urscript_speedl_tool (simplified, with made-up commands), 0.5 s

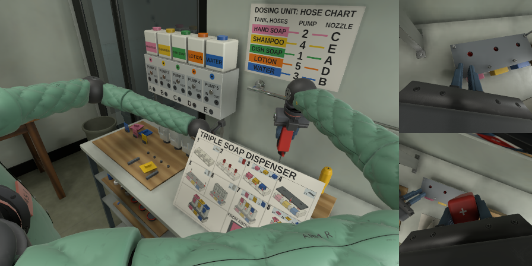R 322 453 728, 6 95 32, 99 0 -17, 43. L 122 611 821, 60 76 25, 38 0 -92, 13. Base. Camera 669, 0 52 85, 100 0 0

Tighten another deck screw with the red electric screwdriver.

right: speedl(in_tool([0.015, -0.021, -0.058, 0.02, 0.00, -0.03]), a=5)
right: rq_move(181)
left: speedl(in_tool([0.002, 0.000, 0.000, 0.00, 0.00, 0.00]), a=5)
left: rq_move(225)
set_base([0.000, 0.000, 0.000])
